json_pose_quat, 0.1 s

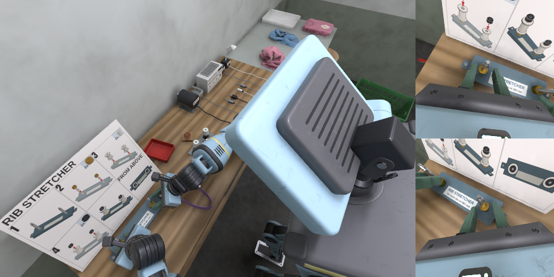R 593 89 47, 57 37 -73, 55 -84 1, 35. L 616 255 53, 65 2 -76, 2 -100 0, 35. Base. Camera 300 282 827, 23 -55 -80, -92 -39 0
{"right": {"position": [0.593, 0.089, 0.047], "rotation": [0.102, -0.890, -0.268, -0.353], "gripper": 0.035}, "left": {"position": [0.616, 0.255, 0.053], "rotation": [0.004, -0.938, -0.011, -0.347], "gripper": 0.035}, "base": [0.000, 0.000, 0.000]}

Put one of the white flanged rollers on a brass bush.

{"right": {"position": [0.582, 0.057, 0.074], "rotation": [0.096, -0.896, -0.252, -0.354], "gripper": 0.038}, "left": {"position": [0.590, 0.228, 0.077], "rotation": [-0.008, -0.938, 0.021, -0.347], "gripper": 0.038}}
